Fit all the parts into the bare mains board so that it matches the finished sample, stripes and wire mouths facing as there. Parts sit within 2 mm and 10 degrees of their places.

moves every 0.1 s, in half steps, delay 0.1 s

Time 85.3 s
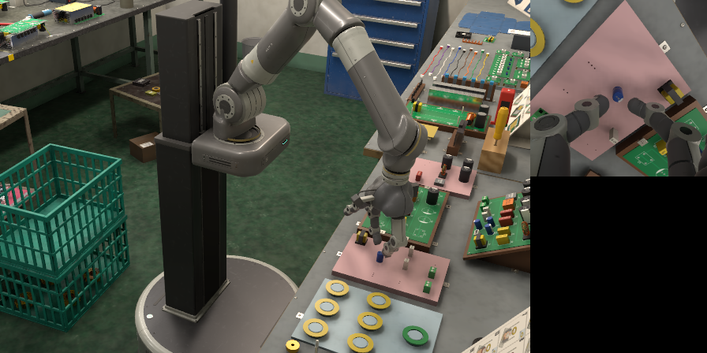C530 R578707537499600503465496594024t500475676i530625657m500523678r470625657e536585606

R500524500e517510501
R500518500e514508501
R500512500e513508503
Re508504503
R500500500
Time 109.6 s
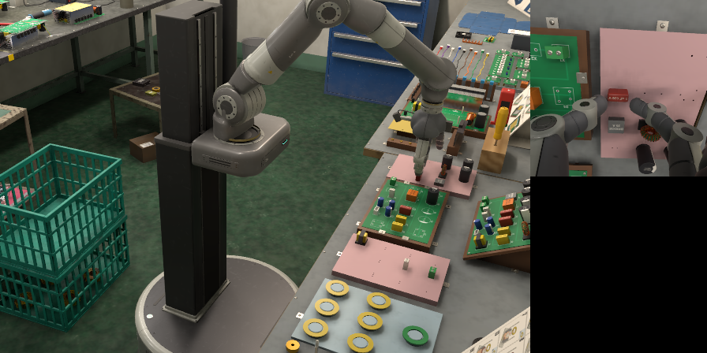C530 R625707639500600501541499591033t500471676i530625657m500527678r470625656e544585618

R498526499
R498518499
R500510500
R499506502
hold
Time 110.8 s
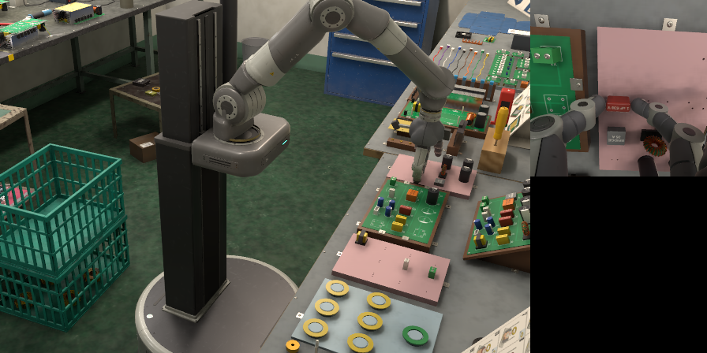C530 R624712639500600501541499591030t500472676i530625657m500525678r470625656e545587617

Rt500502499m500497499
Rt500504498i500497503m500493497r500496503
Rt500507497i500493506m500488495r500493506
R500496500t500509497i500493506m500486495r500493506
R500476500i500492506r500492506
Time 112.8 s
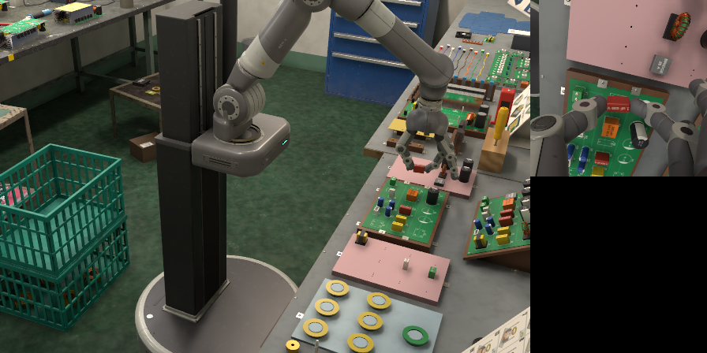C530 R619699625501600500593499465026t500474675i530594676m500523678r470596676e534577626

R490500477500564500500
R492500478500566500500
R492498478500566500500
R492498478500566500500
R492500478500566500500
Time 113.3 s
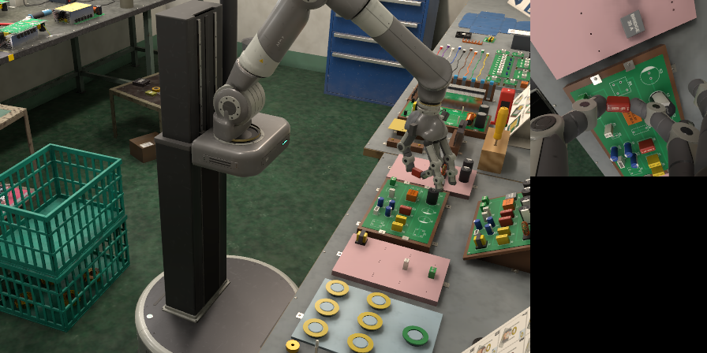C530 R616699618501600499548499412026t500474675i530594676m500523678r470596676e533576628

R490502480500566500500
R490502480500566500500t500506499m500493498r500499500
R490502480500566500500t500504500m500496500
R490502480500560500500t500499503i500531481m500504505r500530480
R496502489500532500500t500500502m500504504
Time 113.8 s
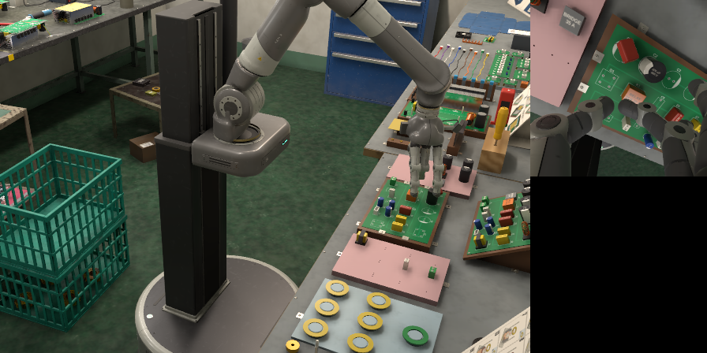C530 R614699613500600500492500400003t500483673i530595675m500509674r470596676e533576630

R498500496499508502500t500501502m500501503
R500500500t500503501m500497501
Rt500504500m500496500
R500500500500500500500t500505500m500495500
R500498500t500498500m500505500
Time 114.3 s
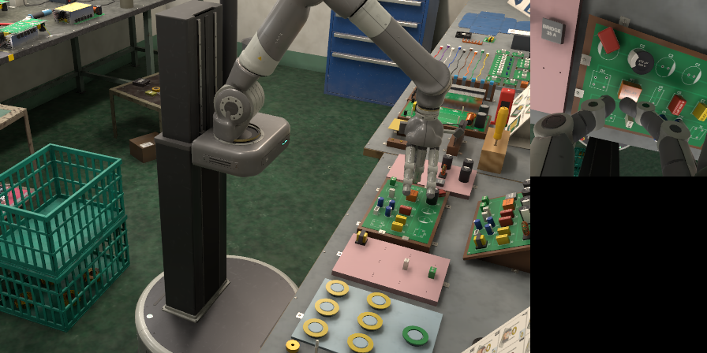C530 R614699612500600499482499402002t500485676i530624658m500510678r470625657e533576630

R503486500500508500500t500488500m500515500
R510474500500518500500t500481500m500521500
R522478502500534500500
R533490500497550500500
R537500501499560502500t500496500
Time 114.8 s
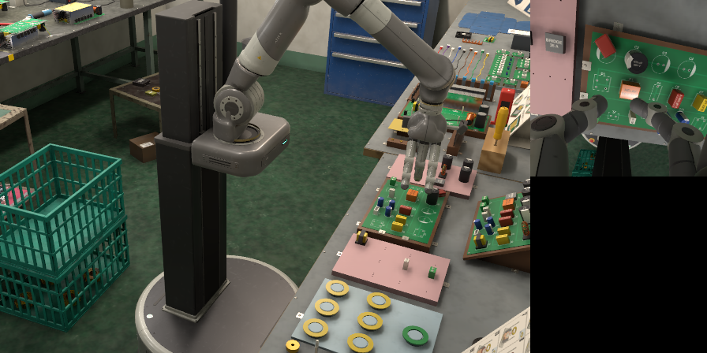C530 R617695612499600499463499407036t500470676i530624658m500528678r470625657e535577632

R539504502500562500500
R537508501498562499500
R537512501497562500500
R537518501499560502500
R536524500500556500500
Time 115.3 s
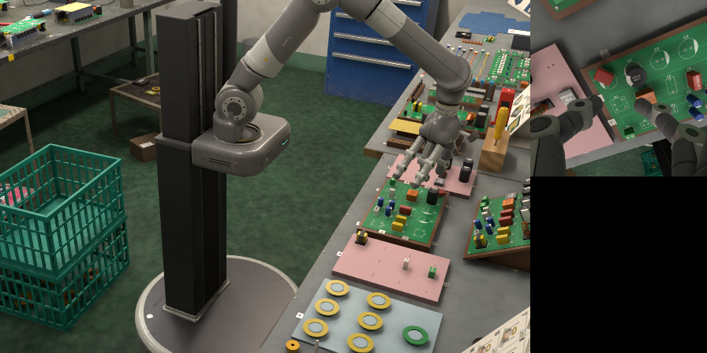C530 R628697612497600499416497445040t500467676i530624658m500530678r470625657e546583634

R526530500500542500500
R514532501498526499500
R509520502498512499500
hold
R498500499
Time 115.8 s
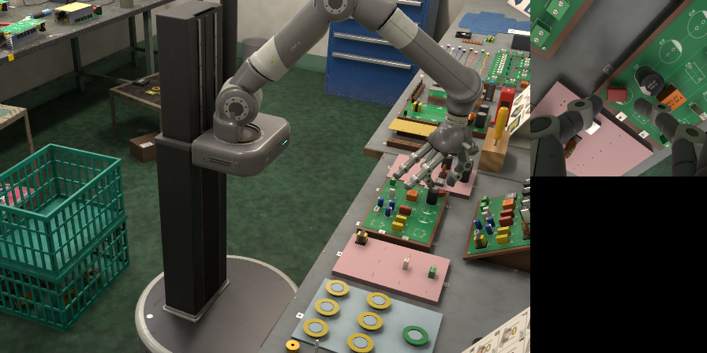C530 R633704612497600499404497471040t500467676i530624658m500530678r470625657e552587636

hold
hold
R500510500
R500522500
R500524500
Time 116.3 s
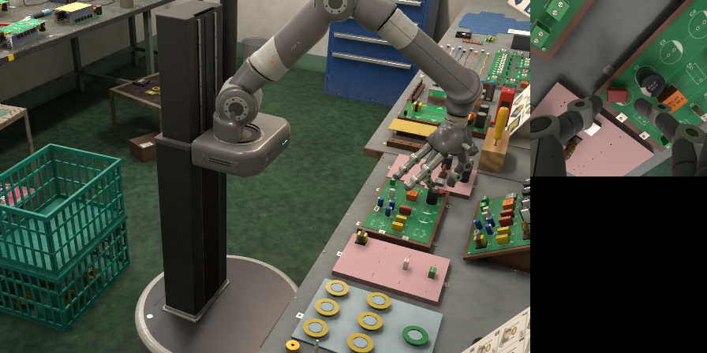C530 R633706612497600499404497471040t500467676i530624658m500530678r470625657e552588636

R500522500
R500516500
R500512500
hold
hold
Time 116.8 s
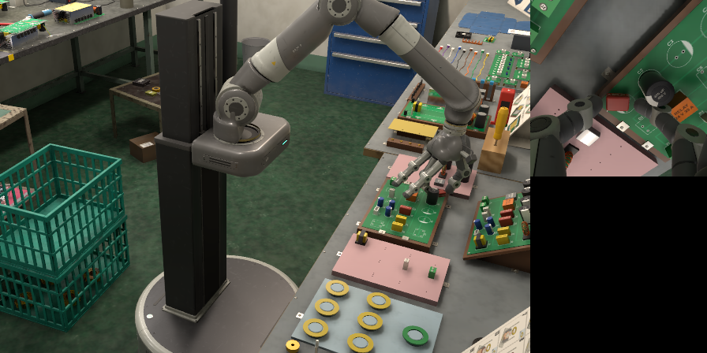C530 R633710612497600499404497471040t500467676i530624658m500530678r470625657e554589635

hold
R500502500
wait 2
Rt500504500m500495500
Rt500505500
Rt500505500m500495500
Rt500505500m500494500
Rt500505500m500495500
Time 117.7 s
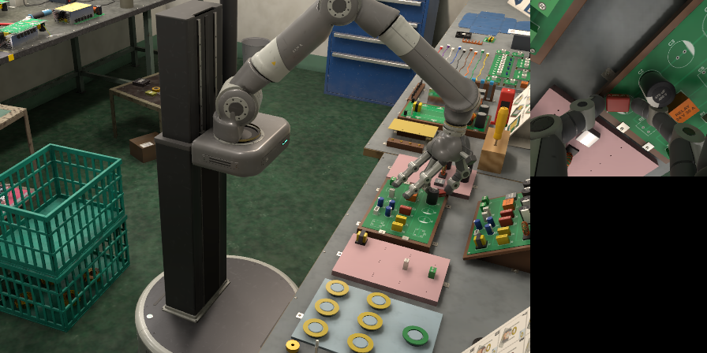C530 R633711612497600499404497471028t500473676i530624658m500524679r470625657e554589635

Rt500501500m500499500
Rt500503499i500500499m500495498r500498501
Rt500505498i500497503m500490496r500493506
Rt500507497i500493506m500487495r500493506
R498500499i500492507m500488496r500492506
R498498499t500508498i500491507r500492506
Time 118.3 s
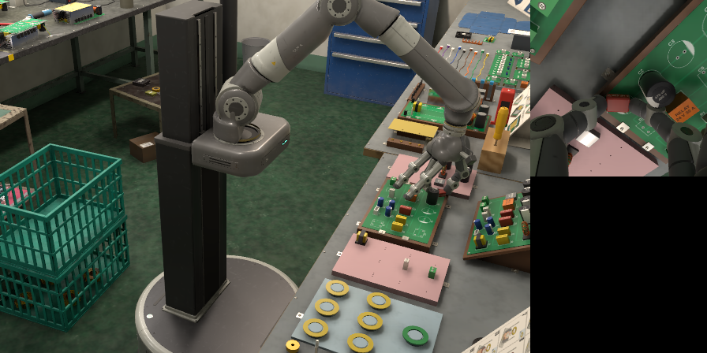C530 R633711612497600499404497471026t500473676i530617664m500522677r470617663e554589635

R500494500i500492506r500492506
R500492500r500492505
R500490500i500497502r500492505
R500488500r500492505
Rr500492505
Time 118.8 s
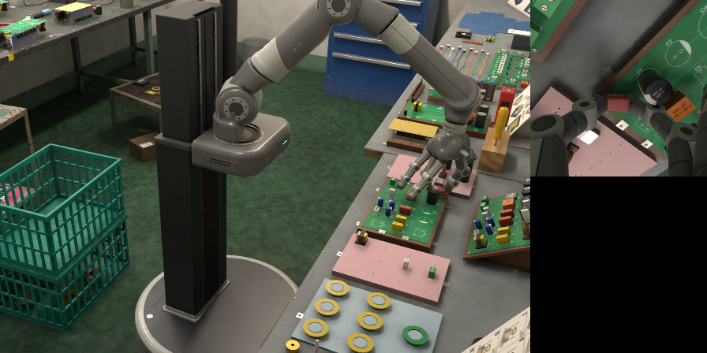C530 R633709612497600499404497471026t500473676i530608670m500522678r470605671e553589636

Ri500499500m500489497r500492504
hold
Ri500497502r500496502
R499496502i500494503r500497501
R495486509500504500500
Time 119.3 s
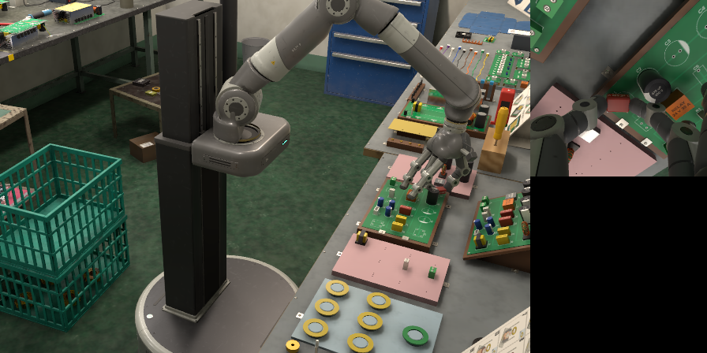C530 R633708613497600499404497471026t500473676i530605672m500523678r470596676e553588636

R489474524500512500500
R478476551500524500500i500496502
R468484574500534500500i500495502
R465494584500540500500e467476535
R463500587500542500500e469478534
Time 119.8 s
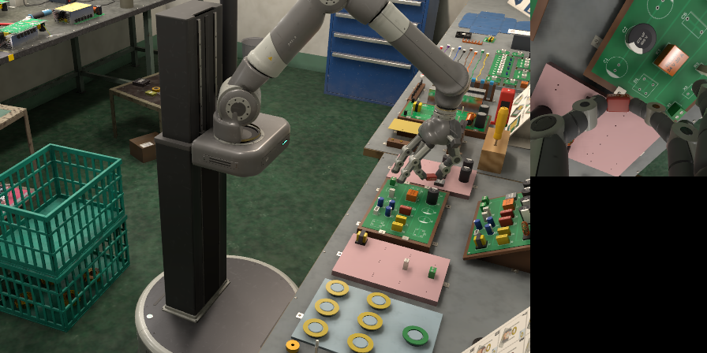C530 R626703628498600500400498496026t500474676i530596676m500523678r470595676e545582643

R461504586500540503500i500498501
R462506585500538503500
R473508565500530500500e483492542
R481508544500522500500e490500555
R486510535502516501500e495506565
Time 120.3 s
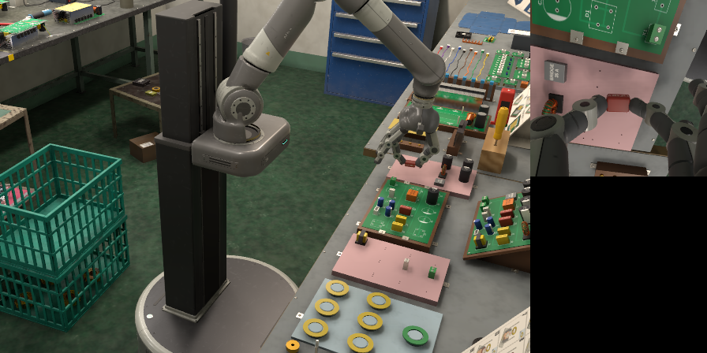C530 R617705647497600501404497528026t500474676i530595676m500523678r470595676e539579655

R486510535502514501500e493508568
R485512532500514500500e493512565
R488522529500514500500e499516557
R491526521499510502500e504516544
R497514508e503508522
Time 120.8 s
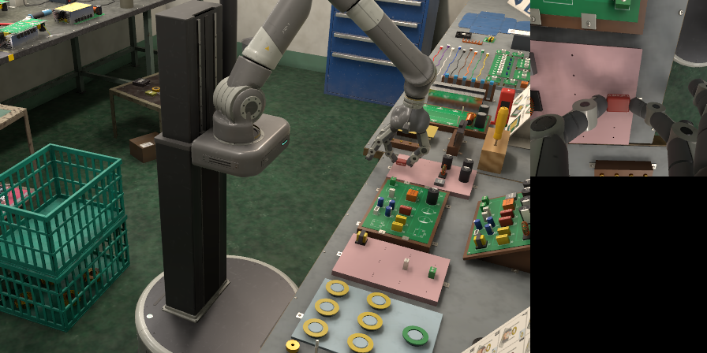C530 R614710656497600501409497540026t500474676i530594676m500523678r470595676e538582671

hold
R498500499501500498500
hold
hold
R500504500
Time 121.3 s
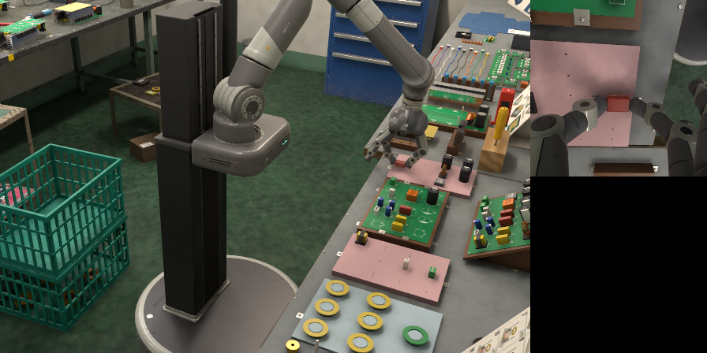C530 R614711656497600502409497541026t500474676i530594676m500523678r470595676e538583672

R503508500e507508513
R502508501e507512518
R500506500e503508515
R498504499
hold
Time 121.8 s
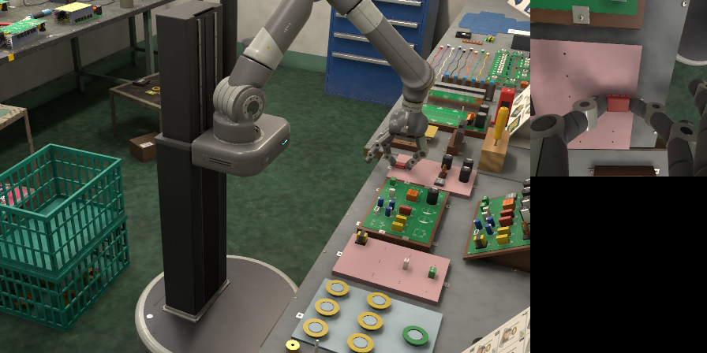C530 R614712656498600502409497541026t500474676i530594676m500523678r470595676e539584675

hold
Rt500504499m500494498
Rt500501500m500499500
Rt500498500m500501500
Rt500497500m500502500
Rt500495500m500503499
Rt500493500i500509496m500505499r500509496
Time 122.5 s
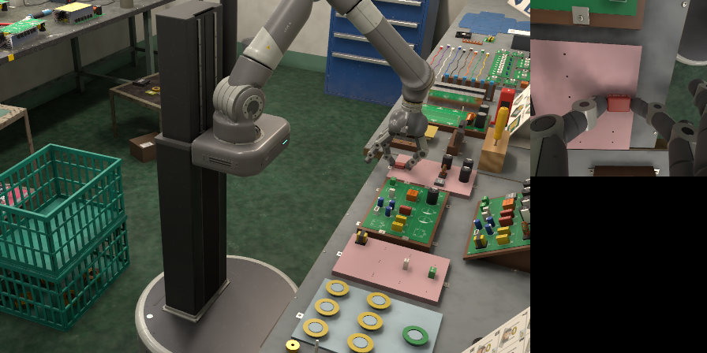C530 R614712656498600502409497541030t500472675i530594676m500526678r470595676e539584675

Rt500493501i500517491m500505500r500519490
Rt500493500i500517490m500503500r500520488
Rt500495501i500515490r500516489
Rt500495500i500514490r500512491
Rt500497501i500511491r500509493
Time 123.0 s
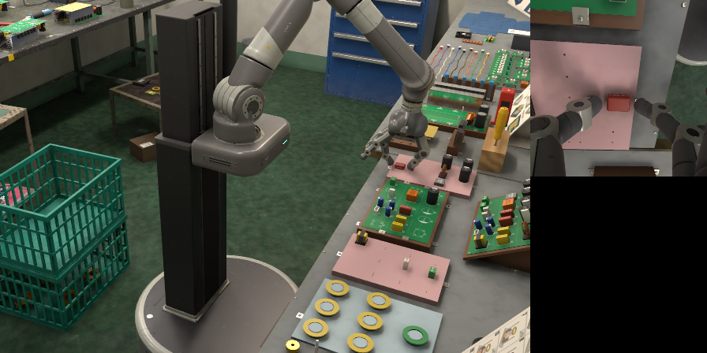C530 R614712656498600501409497541041t500466675i530617663m500530678r470619661e539584675

hold
R500498500r500502498
R500492500i500502498
R500484500t500501500e494502511
R500476500t500503500r500503497e491502515
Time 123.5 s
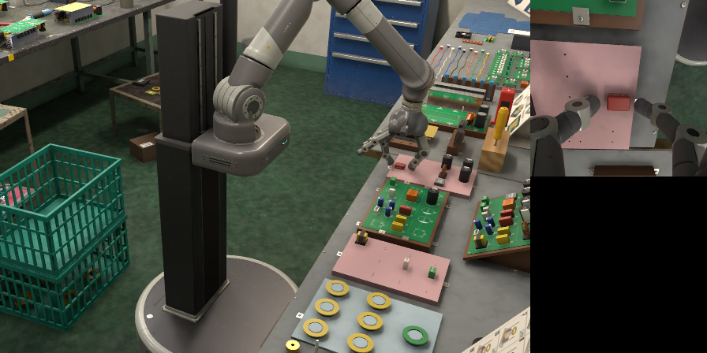C530 R614711656497600502409497541043t500464676i530624657m500530678r470623659e538584676

R500474500e490498510
R500474500e489496507
R500480500e492498507
Re498500503
R501498498
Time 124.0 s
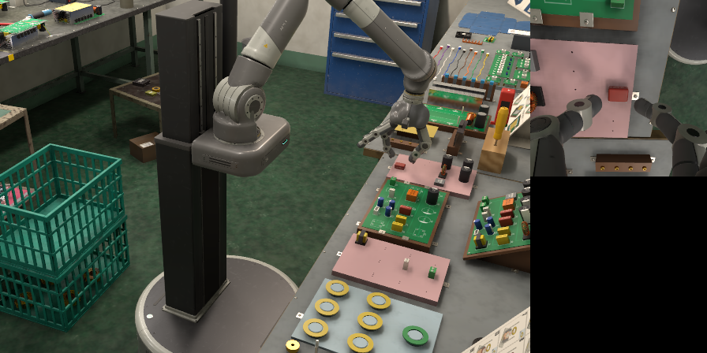C530 R614705656497600502409497541041t500466676i530625657m500530678r470622659e535583678

hold
hold
R498500499507502498500
R498500496515502494500e498492483
R498500493524500488500e495488474
